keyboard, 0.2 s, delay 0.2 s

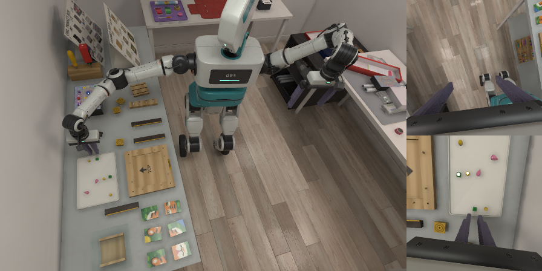R -449 1059 511, 1 100 1, -99 1 -17, 20. L 514 696 608, 0 100 0, -99 0 -11, 128. Base. Camera 1121, 9 85 52, 99 -10 0

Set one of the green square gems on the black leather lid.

-
